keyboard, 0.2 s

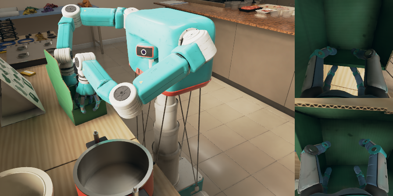R -387 559 1005, 3 100 -4, -14 -3 -99, 85, tips 0 -50 123, 55 0 124, 0 49 123, -58 0 123. L -286 537 869, -13 99 -3, 16 5 99, 50, tips 0 32 123, 32 0 123, 0 -32 123, -32 0 124. Base. Camera 607, -2 50 87, 100 4 0

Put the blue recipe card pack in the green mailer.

R> d3 r34 w11 k2 l1 index -2 0 0 ring 7 0 0 L> a4 r23 w7 i1 l2
